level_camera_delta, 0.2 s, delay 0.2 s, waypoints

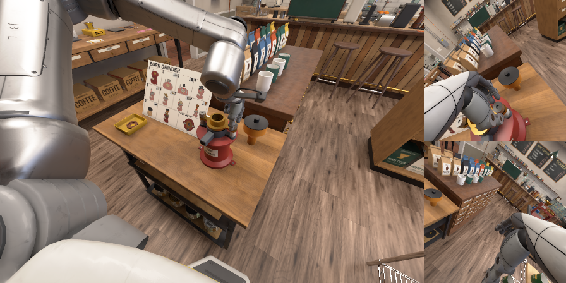R 500 103 76, 0 100 0, 42 0 91, 104, tips 9 -10 133, 25 112 135, 7 113 135, -11 113 131. L 73 328 412, 1 100 -2, -34 -1 -94, 31, tips 15 -28 134, 26 -75 136, 7 -74 135, -11 -44 66. Base. Head 25 45. Camera 546, 0 71 70, 100 0 0

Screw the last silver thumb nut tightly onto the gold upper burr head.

R501500501 L501500500501393502498t500499500i500501500m500501500r500500505 B500500500
